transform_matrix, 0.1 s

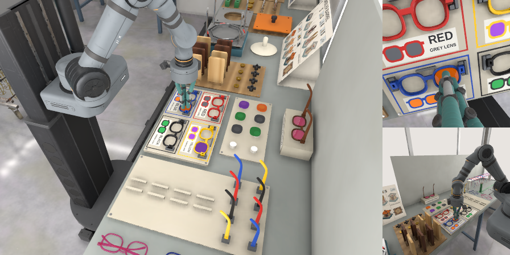R 390 150 22, 1 0 -100, 50 -87 0, 8. Camera 657 -666 768, -20 67 -72, 96 28 0
matrix: 0.868 0.496 0.006 0.390 0.496 -0.868 0.002 0.150 0.007 0.001 -1.000 0.022; gripper: 0.008

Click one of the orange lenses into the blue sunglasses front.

matrix: 0.868 0.496 0.003 0.390 0.496 -0.868 0.000 0.150 0.003 0.001 -1.000 0.012; gripper: 0.009
